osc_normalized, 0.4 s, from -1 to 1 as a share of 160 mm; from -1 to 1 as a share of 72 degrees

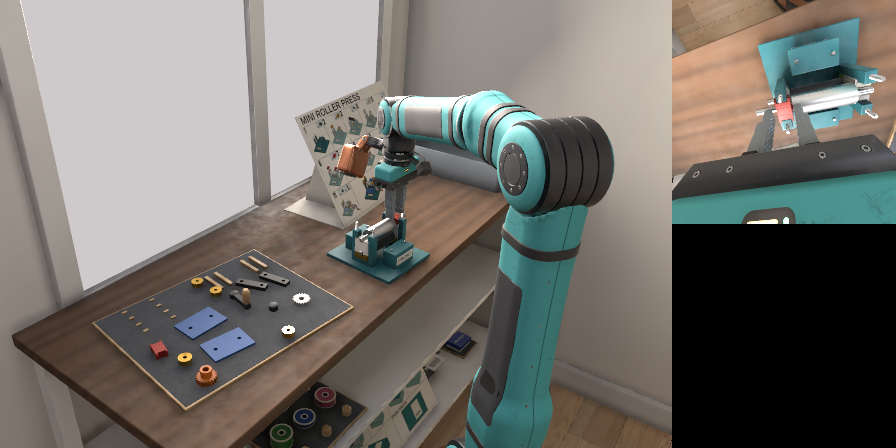R 392 -417 102, -1 0 -100, 30 95 0, 27. Camera 32 795 740, 34 -81 -47, -92 -39 2

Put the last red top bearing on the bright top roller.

[0.093, 0.189, 0.246, -0.001, -0.002, -0.010, 0.44]
